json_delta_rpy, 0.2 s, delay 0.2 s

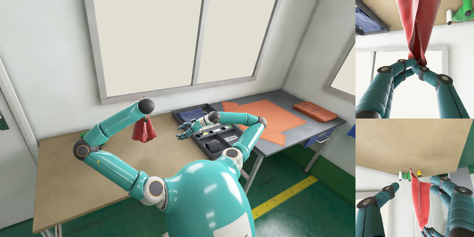R 422 -83 1003, 40 73 -56, -87 49 1, 65, tips 0 -42 145, 12 41 147, -12 40 147. L 500 122 1203, 85 -24 -47, 28 96 0, 0, tips 0 3 141, 12 -5 144, -12 -7 145. Base. Camera -365 427 1727, 71 -44 -55, -48 -87 8

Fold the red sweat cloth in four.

{"right": {"position": {"x": 10.0, "y": 19.3, "z": 1.8}, "rotation": {"roll": 0.9, "pitch": -1.0, "yaw": -5.4}, "grip": 0.47, "thumb": {"thumb_x": 0.0, "thumb_y": 2.2, "thumb_z": 0.0}, "index": {"index_x": 0.0, "index_y": -1.6, "index_z": 0.0}, "middle": {"middle_x": 0.0, "middle_y": -1.2, "middle_z": 0.0}}, "left": {"position": {"x": 14.4, "y": -0.8, "z": -1.0}, "rotation": {"roll": -0.2, "pitch": 0.0, "yaw": 3.1}}}
